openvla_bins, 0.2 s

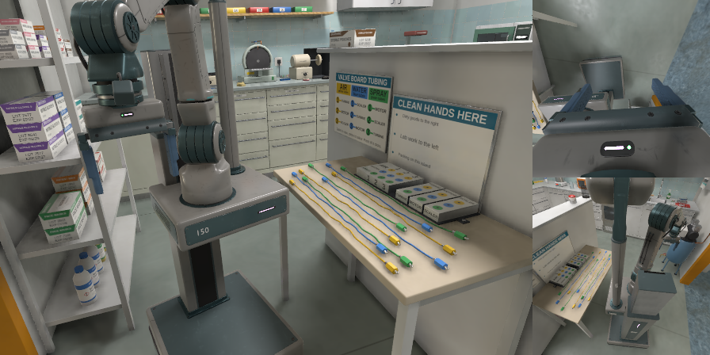R -214 -2 532, 5 93 37, -84 24 -48, 110. Base. Camera 1193, -5 -93 -37

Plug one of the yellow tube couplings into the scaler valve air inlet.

129 143 134 128 128 128 255 128 128 128
